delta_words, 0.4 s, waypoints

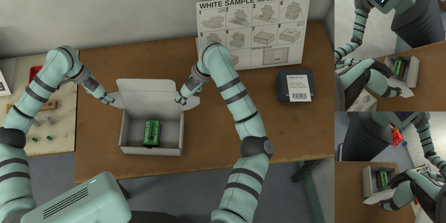R -8 958 508, 1 98 19, -84 11 -53, 42, tips 13 12 104, 18 67 105, 3 67 105. L -308 963 520, 2 98 17, -81 -8 58, 36, tips 13 -15 105, 18 -63 105, 3 -65 105. Base. Camera 1189, -8 90 43, 100 9 0

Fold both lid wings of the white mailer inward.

R up 1 tipaway 0 open 2t500499500i500501500m500501500 L right 8 up 5 away 11 tipaway 2 cw 6 tipleft 2 open 7t500504500i500496500m500498500 B500500500
